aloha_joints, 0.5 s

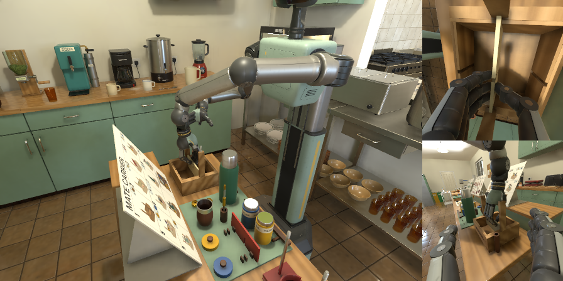R joints -21 36 13 112 -53 27 115, 448 -199 188, 50 87 -3, 87 -50 -1, 126, tips 0 -75 145, 23 74 147, 0 74 147, -23 74 147. L joints 95 -9 -128 60 -61 32 -18, 550 -29 88, -18 2 -98, 98 0 -18, 0, tips 0 10 144, 23 -7 146, 0 -7 146, -23 -7 146. Torso joints 772. Base. Camera 851 810 682, -38 -79 -48, -90 43 0
[1.659, -0.155, -2.237, 1.045, -1.073, 0.563, -0.321, 0.00, 0.000, 0.010, 0.144, 0.023, -0.007, 0.146, 0.000, -0.007, 0.146, -0.023, -0.007, 0.146, -0.363, 0.621, 0.227, 1.946, -0.926, 0.480, 2.012, 1.00, 0.000, -0.075, 0.145, 0.023, 0.074, 0.147, 0.000, 0.074, 0.147, -0.023, 0.074, 0.147, 0.772, 0.000, 0.000, 0.000]

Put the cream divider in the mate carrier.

[1.620, -0.155, -2.217, 1.013, -1.096, 0.530, -0.352, 0.00, 0.000, -0.012, 0.132, 0.023, 0.005, 0.140, 0.000, 0.005, 0.140, -0.023, 0.005, 0.140, -0.363, 0.621, 0.229, 1.948, -0.927, 0.479, 2.013, 1.00, 0.000, -0.075, 0.145, 0.023, 0.074, 0.147, 0.000, 0.074, 0.147, -0.023, 0.074, 0.147, 0.771, 0.000, 0.000, 0.000]
